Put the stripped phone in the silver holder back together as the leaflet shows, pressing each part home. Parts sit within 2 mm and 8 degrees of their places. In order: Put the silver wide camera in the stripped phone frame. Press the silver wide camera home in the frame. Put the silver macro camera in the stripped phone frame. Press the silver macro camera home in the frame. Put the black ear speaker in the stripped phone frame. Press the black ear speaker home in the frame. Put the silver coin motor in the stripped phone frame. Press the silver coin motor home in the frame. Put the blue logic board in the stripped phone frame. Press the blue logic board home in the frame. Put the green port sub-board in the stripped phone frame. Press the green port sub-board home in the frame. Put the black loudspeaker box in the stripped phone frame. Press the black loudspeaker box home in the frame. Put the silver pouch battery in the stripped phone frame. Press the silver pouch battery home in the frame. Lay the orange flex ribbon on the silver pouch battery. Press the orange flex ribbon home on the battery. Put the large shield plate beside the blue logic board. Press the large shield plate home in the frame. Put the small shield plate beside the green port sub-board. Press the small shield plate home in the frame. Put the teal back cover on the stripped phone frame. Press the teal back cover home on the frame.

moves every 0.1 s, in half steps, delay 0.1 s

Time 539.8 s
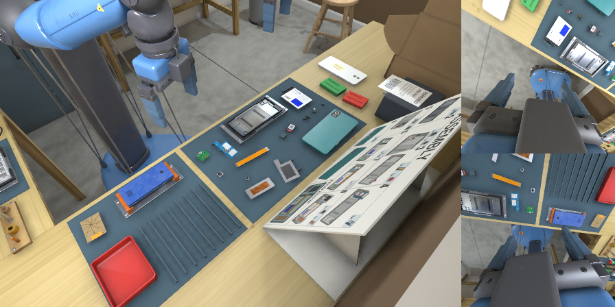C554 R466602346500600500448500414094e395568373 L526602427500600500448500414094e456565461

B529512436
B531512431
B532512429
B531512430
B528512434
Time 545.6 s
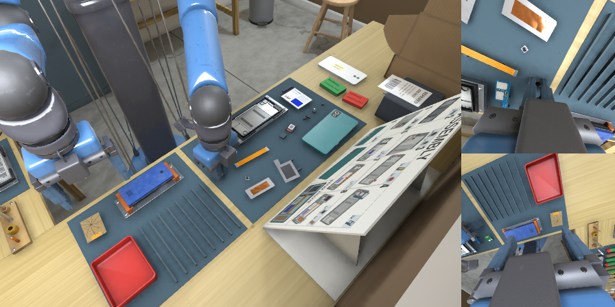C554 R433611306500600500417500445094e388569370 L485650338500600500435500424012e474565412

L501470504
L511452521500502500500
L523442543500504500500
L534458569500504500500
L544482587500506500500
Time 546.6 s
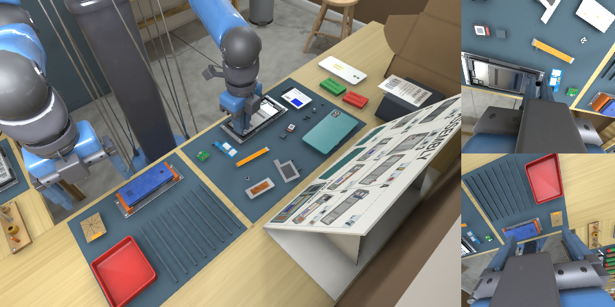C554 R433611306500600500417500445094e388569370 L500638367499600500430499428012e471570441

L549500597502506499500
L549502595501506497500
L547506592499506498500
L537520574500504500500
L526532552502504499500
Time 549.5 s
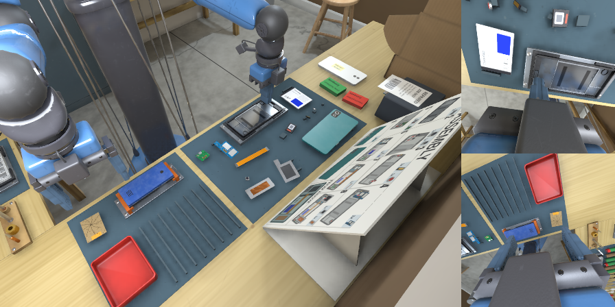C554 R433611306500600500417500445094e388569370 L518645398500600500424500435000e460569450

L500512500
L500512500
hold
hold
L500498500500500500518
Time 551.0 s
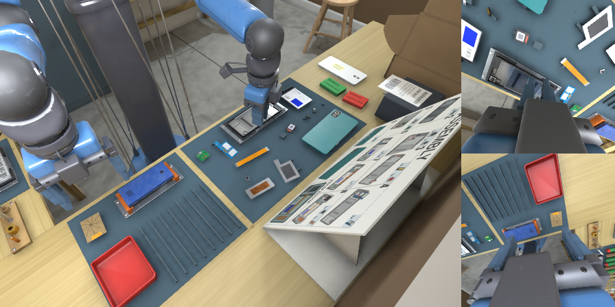C554 R433611306500600500417500445094e388569370 L511639370500600500458500409018e472570439

L477498413500464500500
L479498412498462501500
L480500414498462501500
L480504414498464501500
L482512420498466501500
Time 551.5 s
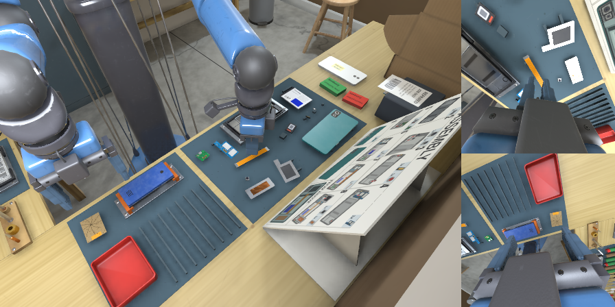C554 R433611306500600500417500445094e388569370 L505639346500600500491500400018e478567420

L489528447500476500500
L494542477500488500500
L498530494
hold
hold
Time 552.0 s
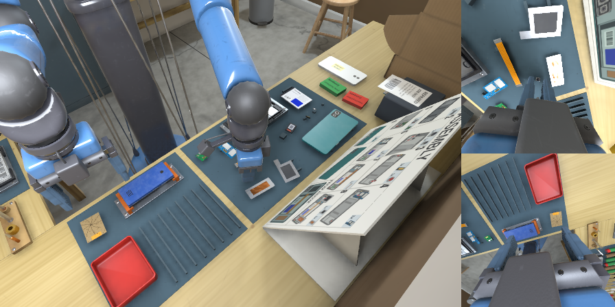C554 R433611306500600500417500445094e388569370 L502646334500600501510501401018e480563407

hold
L500508500
L500516500500502500500
L500518500
L500516500
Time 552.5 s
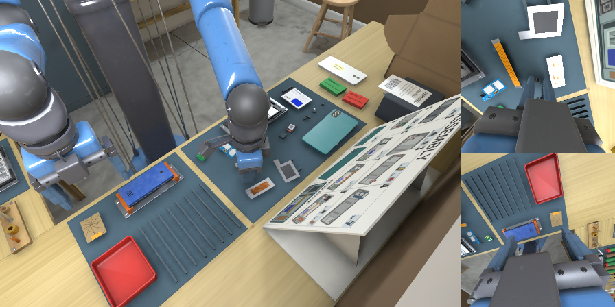C554 R433611306500600500417500445094e388569370 L502648334500600500509500400018e481563406

L501510502
L501504502
hold
hold
L500500500500500500497
hold
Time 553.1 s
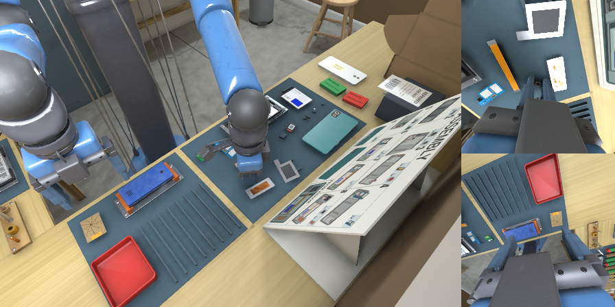C554 R433611306500600500417500445094e388569370 L502650334500600500509500400018e481562405

hold
L500500500500500500497
hold
L498498501500500500497
hold
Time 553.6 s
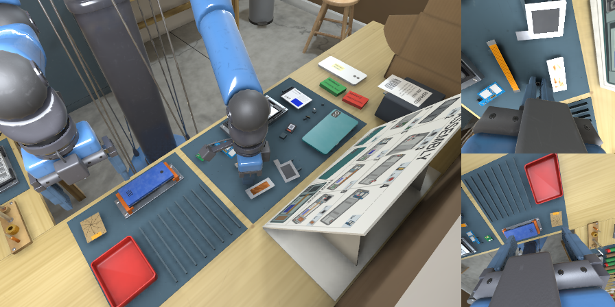C554 R433611306500600500417500445094e388569370 L502650334500600500509500400008e481562405

L500500500500500500497
hold
hold
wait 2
L500488500
L499472504
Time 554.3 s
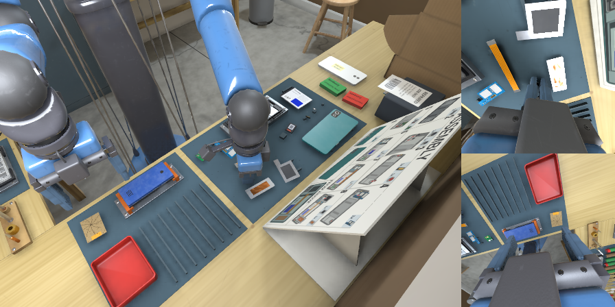C554 R433611306500600500417500445094e388569370 L502650334500600500509500400008e481562405

L503454520500494500500
L506444538500488500500
L513458565500482500500
L517480589500476500500
L519494601500472500500
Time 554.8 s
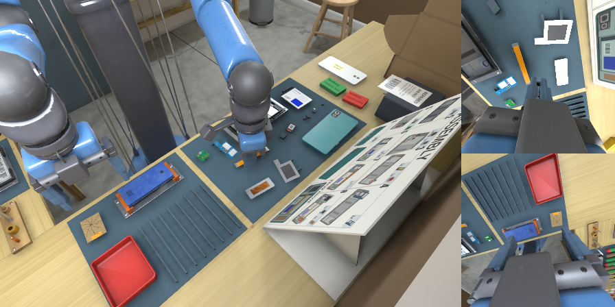C554 R433611306500600500417500445094e388569370 L504639342500600500517500401008e479566417

L520498603500472500500
L520500603500472500500
L519502601502472499500
L520502599502472499500
L521500601502472499500
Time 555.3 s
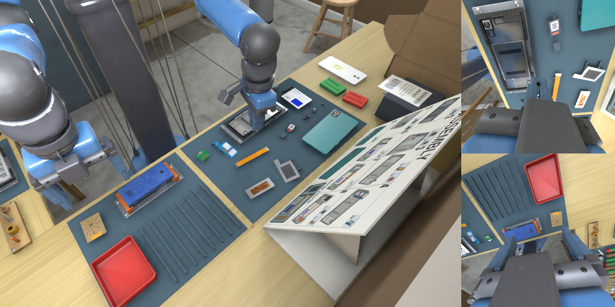C554 R433611306500600500417500445094e388569370 L509639370500600499542499409008e471570440

L519502601502472499500
L517506595500472500500
L515520575500478500500
L510532547502486499500
L505530522
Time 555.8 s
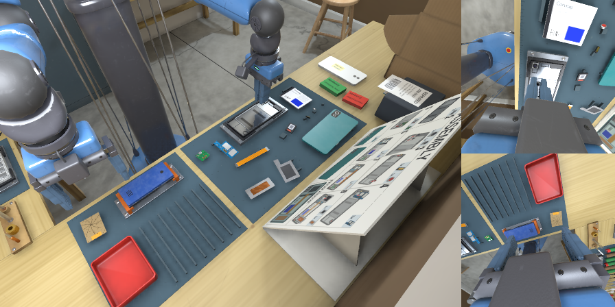C554 R433611306500600500417500445094e388569370 L514641395499600499564500423008e460569452

L503522508
hold
L500502500
hold
hold
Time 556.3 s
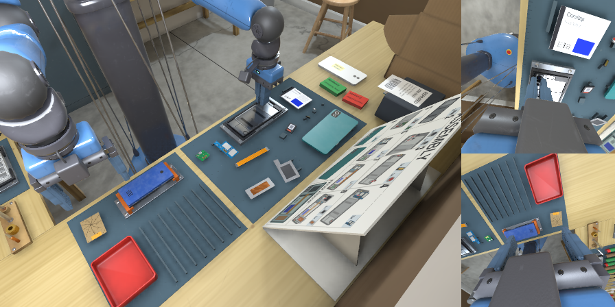C554 R433611306500600500417500445094e388569370 L515645398500600500565500424008e459569452

L500500500500500500506
hold
hold
hold
hold
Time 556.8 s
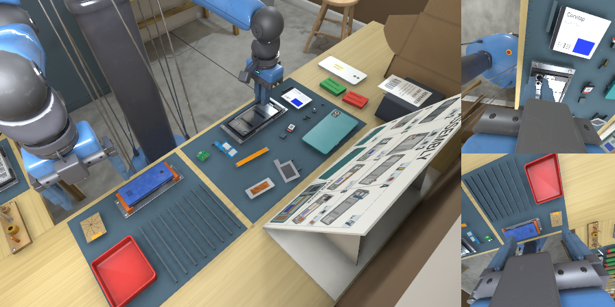C554 R433611306500600500417500445094e388569370 L515646398500600500565500424014e459569452

hold
L500498500
L499496498500500500486
L499496496
L498498494
L496500495
L496500493
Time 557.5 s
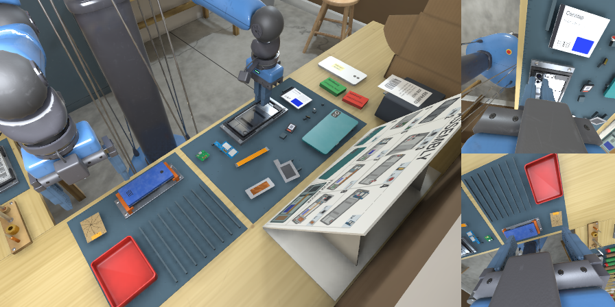C554 R433611306500600500417500445094e388569370 L515645397500600500565500424014e459569452

L496500493
L498500494
L499502496
L499506498
L500508500
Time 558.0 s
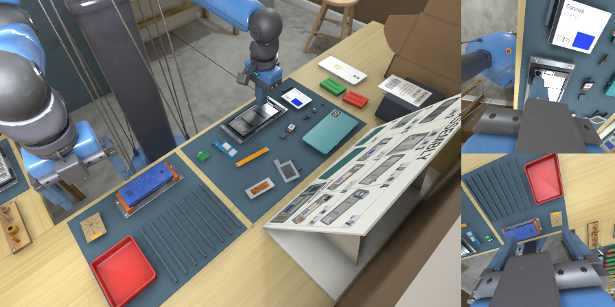C554 R433611306500600500417500445094e388569370 L514645396500600500565500424000e460569452

L500510500
L500512500
L500514500
hold
hold
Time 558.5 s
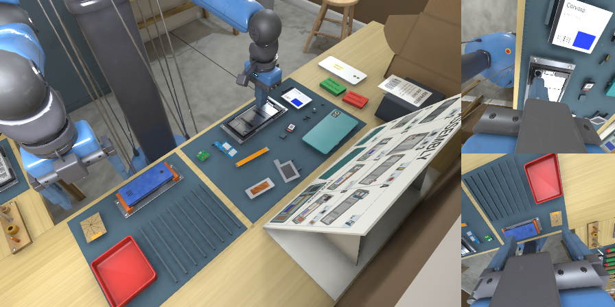C554 R433611306500600500417500445094e388569370 L514646395500600500566500424000e460569451

L501502502
L503488501499500503515
L516470497496506508500
L532458489492514513500
L558470483487524523500
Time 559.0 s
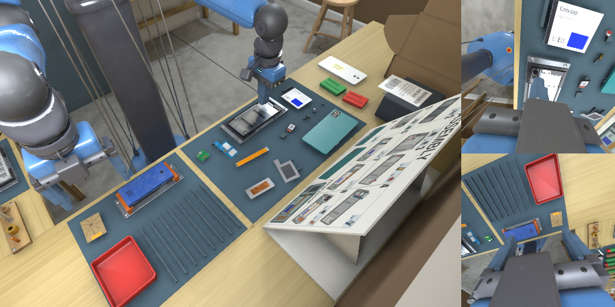C554 R433611306500600500417500445094e388569370 L517642395496600498563501422000e461569451

L579486478480532534500
L591494476475536538500
L593496475473536534500
L582498479473532528500
L568500482474526523500
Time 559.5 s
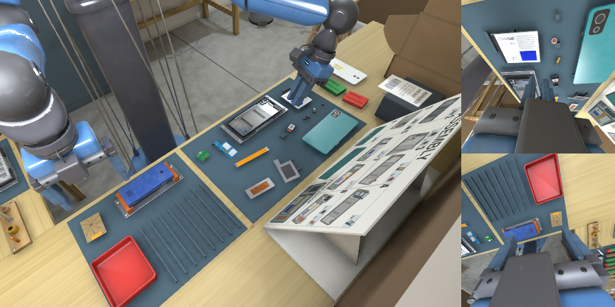C554 R433611306500600500417500445094e388569370 L538638388464592484537498407015e485569433

L554504486479522520500
L535520490485516513500
L515534495492508507500
L501526497
hold
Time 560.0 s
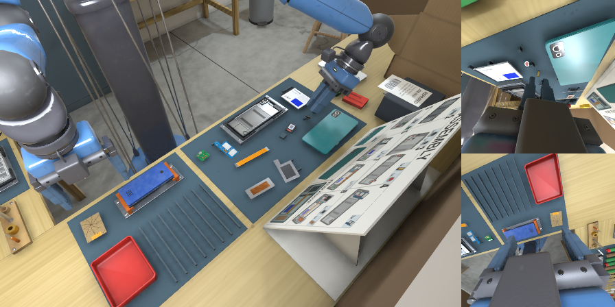C554 R433611306500600500417500445094e388569370 L549643385448583477523488403015e512558425

hold
hold
hold
L496510499504502501500
L491518497507502502500
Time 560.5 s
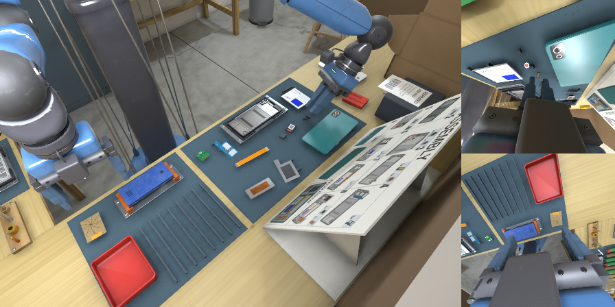C554 R433611306500600500417500445094e388569370 L549644385449583478523488403015e513558424

L490520495504502501500
L488520496
L491512497502500499500
L496504499
hold
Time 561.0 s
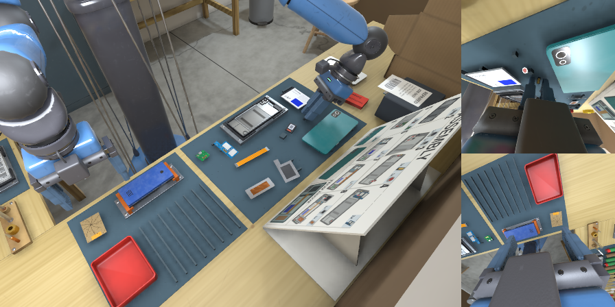C554 R433611306500600500417500445094e388569370 L546648384448583481522492403015e515556422

hold
L500500500500500500497
hold
L500500500
hold
L500500500500500500497
hold
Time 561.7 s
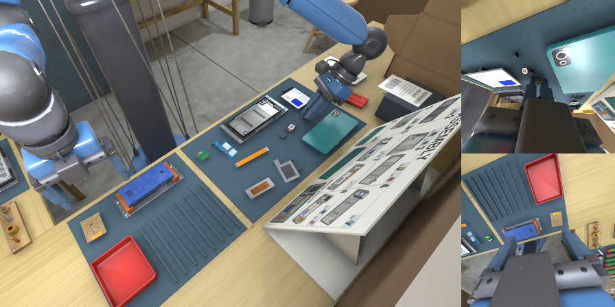C554 R433611306500600500417500445094e388569370 L546649384448583481522492403012e515556422

L500498500500500500497
hold
hold
L500500500
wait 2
L503488501
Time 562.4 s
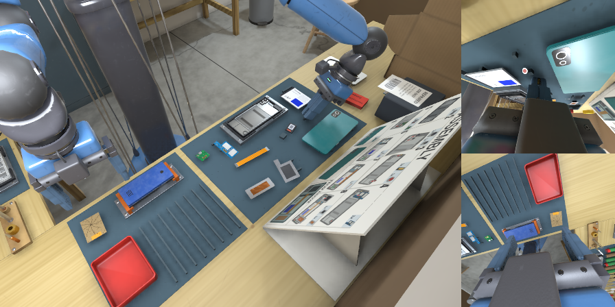C554 R433611306500600500417500445094e388569370 L546649384448583481522492403006e515556422

L505474503499502498500
L496464506496510493500
L482456510494518487500
L471460514493524479500
L460478518490536472500
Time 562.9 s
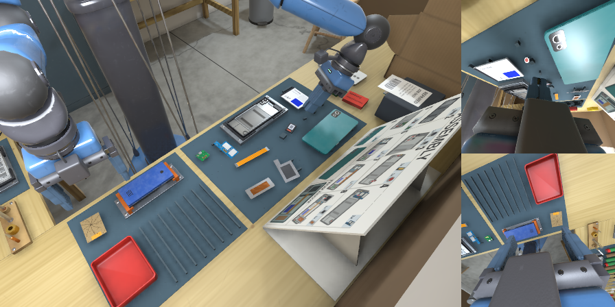C554 R433611306500600500417500445094e388569370 L545641385451586483515489402006e506562426

L452494520489546468500
L453502522491550467500
L453504524494550468500
L453504522496552468500
L454502522500552468500
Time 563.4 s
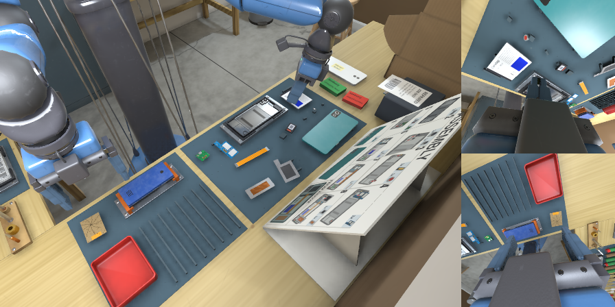C554 R433611306500600500417500445094e388569370 L534639391473596491470482406006e481569435

L454502522503552470500
L456508521504548473500
L466522518504540480500
L479530511504526486500
L489528506502512493500
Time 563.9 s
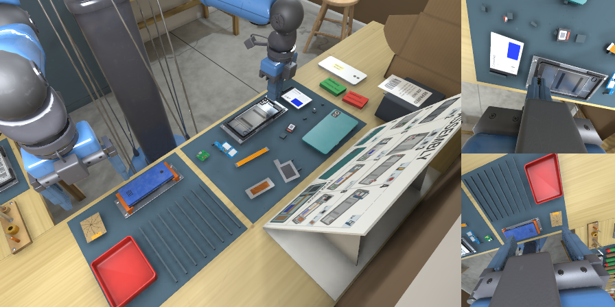C554 R433611306500600500417500445094e388569370 L522641397497600499428497430006e463570447

L496520501
hold
hold
hold
hold
L502498499
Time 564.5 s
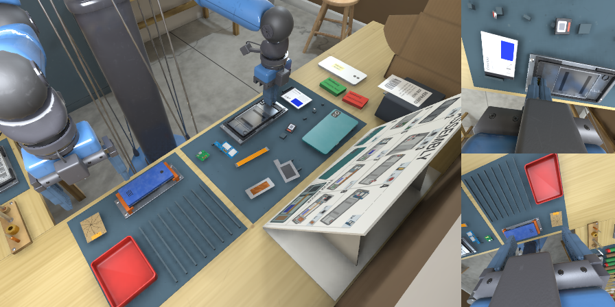C554 R433611306500600500417500445094e388569370 L521645397500600500425500434006e462569449

hold
hold
hold
L498500501500500500507
hold
hold
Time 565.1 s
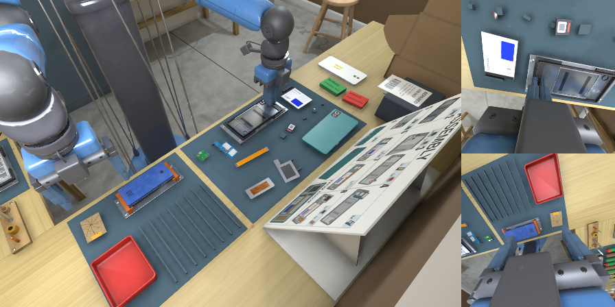C554 R433611306500600500417500445094e388569370 L521645397500600500425500434006e462569448

hold
hold
hold
L499500498500484500487
L499498498500466500500
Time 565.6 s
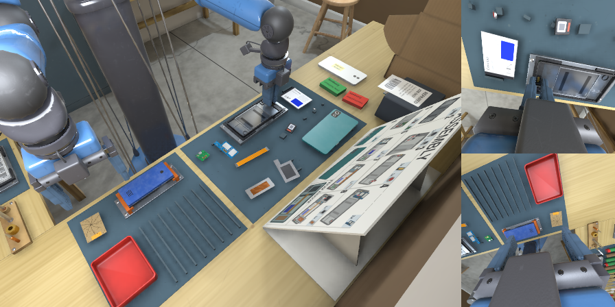C554 R433611306500600500417500445094e388569370 L521645397500600500426500433013e462569449

L499498498500454500500
L499500496500446500500
L499500496500444500500
L499500496500444500500
L499500496500444500500
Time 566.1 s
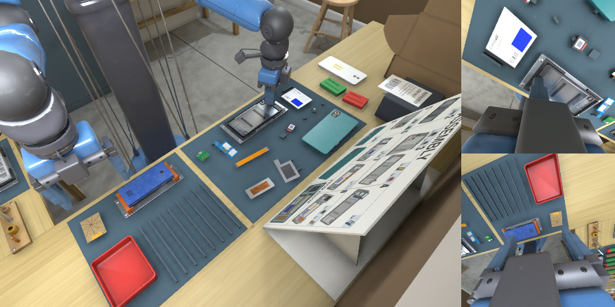C554 R433611306500600500417500445094e388569370 L520645397500600500464500407000e462570448

L497500497500444500500
L497500497500444500500
L499500496500444500500
L499498496500444500500
L497498499500444500500
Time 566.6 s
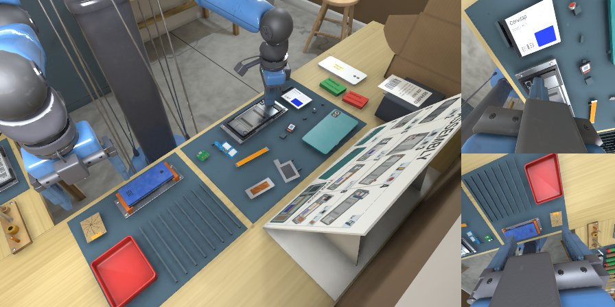C554 R433611306500600500417500445094e388569370 L520645395500600500517500402000e463570448

L499500498500444500500
L499500496500444500500
L499500496500454500500
L499500498500466500500
L499502498500480500500
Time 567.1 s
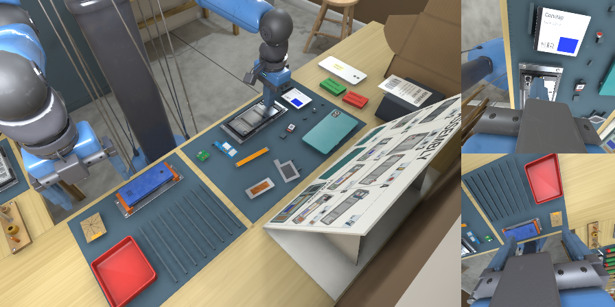C554 R433611306500600500417500445094e388569370 L520645395500600501561501421000e463570448

L500506500
L500508500
L500506500
L500504500
hold
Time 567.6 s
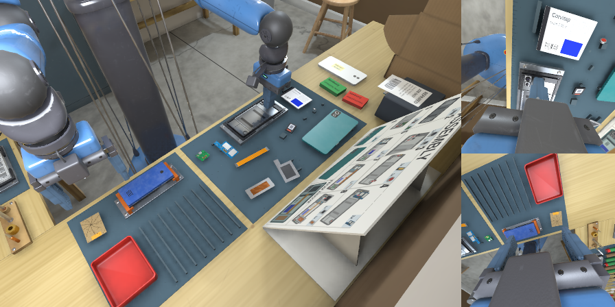C554 R433611306500600500417500445094e388569370 L520646395500600500566500425000e463570448

hold
L498490501498500501514
L503476501496500501500
L523466501486502509500
L547464503473502520500
L568474502463502527500
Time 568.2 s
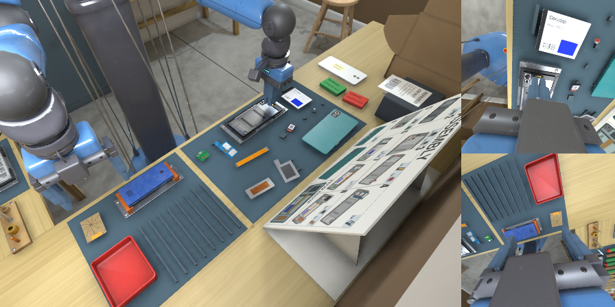C554 R433611306500600500417500445094e388569370 L522642395497600496565499424010e463570447

L581488502456504532500
L586494505454504532500
L585494508453504530500
L571496506460502526500
L559498506467502522500
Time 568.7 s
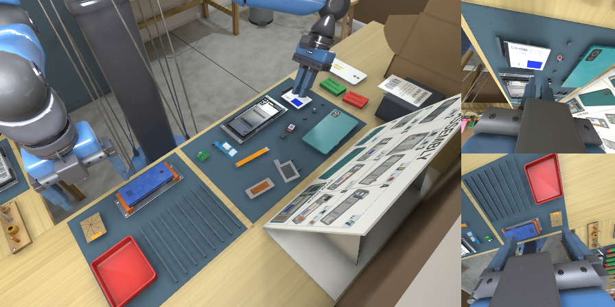C554 R433611306500600500417500445094e388569370 L543638395469585457565487425014e485569438

L550498504470502518500
L537512503479500513500
L518532498488500508500
L503532497
hold
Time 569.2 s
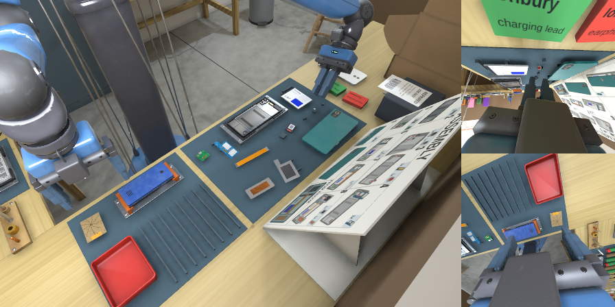C554 R433611306500600500417500445094e388569370 L555641396456566439567479429014e513559437

hold
L498500501500500500500
L498500501
hold
hold
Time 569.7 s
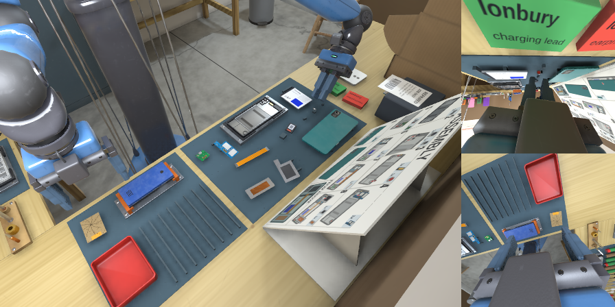C554 R433611306500600500417500445094e388569370 L555643396456566439567479429014e516558437

R500504500 L500498500
R500512500e500512500 Le487520500
R500522500e500524500 Le477536501
R500526500e500532500 Le473546503
R500526500e500532500 L500498500e477542501
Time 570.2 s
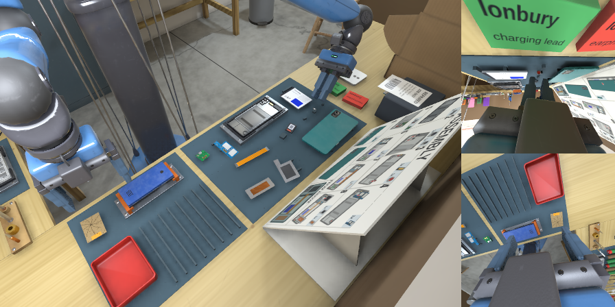C554 R433614306500600500417500445094e388572370 L555643396456566439567479429014e513562437

R500526500e500528500 Le482538502
R500520500e500522500 L500500500e490526501
R500510500e500512500 Le496514501
hold
hold
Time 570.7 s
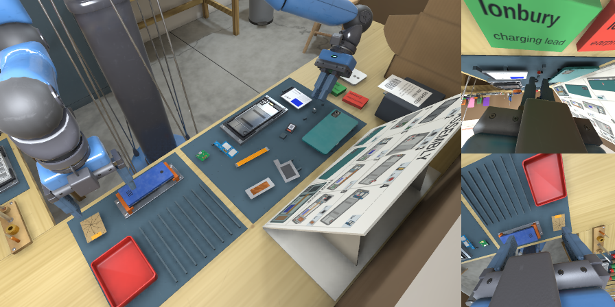C554 R433620306500600500417500445094e388578370 L555643396456566439567479429014e508571438

L501496504501498504505
L504492507502496506500
L506494504504490511500
L504498499506486517500
L501498497506484519500
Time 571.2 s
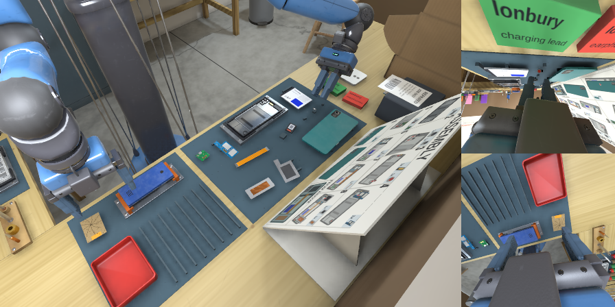C554 R433620306500600500417500445094e388578370 L556642397455565438571484431019e510570438

L501498497508484518500
L499506496507488515500
L498512494503492509500
L497510497
hold
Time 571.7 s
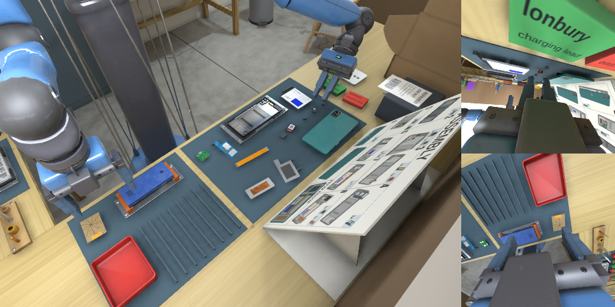C554 R433620306500600500417500445094e388578370 L556643396453561436580498440019e513568438

hold
hold
L496504495
L492510490
L491512486
L491512486
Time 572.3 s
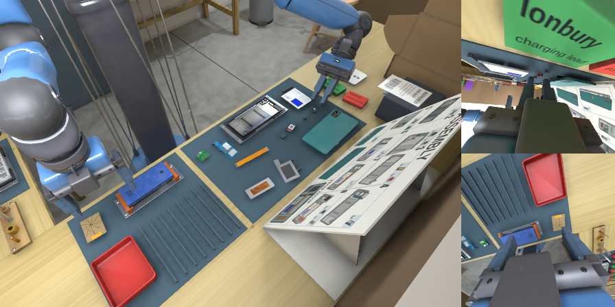C554 R433620306500600500417500445094e388578370 L554645394453561436580499440019e513568438

L492510488
L491510491
L494508494
L497504497
L499500498
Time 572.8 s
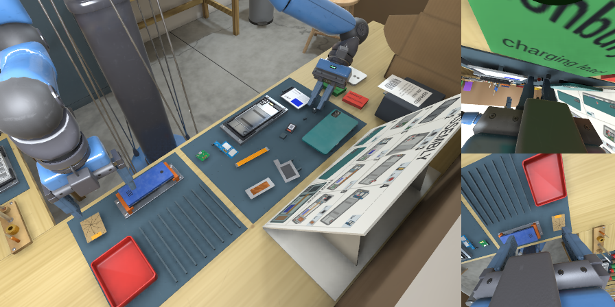C554 R433620306500600500417500445094e388578370 L552648391453561436580499440019e513568436

L499498498500500500497
L500498500
hold
hold
L500500500500500500497
hold
